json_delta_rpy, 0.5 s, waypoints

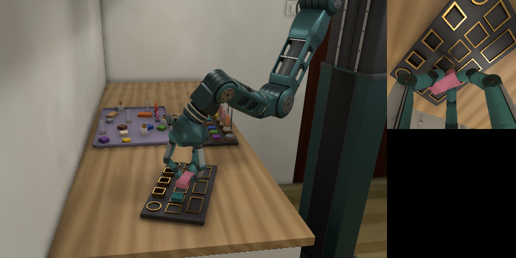R 558 146 68, 0 0 -100, -96 28 0, 27, tips 0 -23 152, 16 9 151, -20 12 152. Base. Camera 851 878 510, -36 -86 -37, -93 38 2

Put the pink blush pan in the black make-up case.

{"arm": {"position": {"x": 2.2, "y": 60.4, "z": -13.5}, "rotation": {"roll": 0.2, "pitch": 0.0, "yaw": 14.0}, "grip": 0.07, "thumb": {"thumb_x": 0.0, "thumb_y": 10.1, "thumb_z": -4.1}, "index": {"index_x": -6.2, "index_y": -4.1, "index_z": -3.1}, "middle": {"middle_x": 11.2, "middle_y": -10.1, "middle_z": -6.0}}}
